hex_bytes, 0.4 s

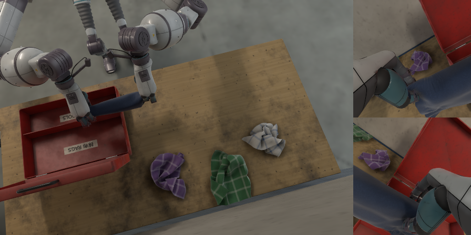R -390 1008 332, -1 100 0, 26 0 -97, 37, tips 20 23 153, 30 81 155, 6 81 155. L -152 995 401, 0 100 -1, -34 1 94, 0, tips 23 -45 154, 31 -65 155, 8 -63 155. Base. Camera 2020, -3 96 29, 100 4 0

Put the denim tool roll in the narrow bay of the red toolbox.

800800800800800800CFA800800800800800800800800800800800800800800800FFF80080080080080080080080080080071B800
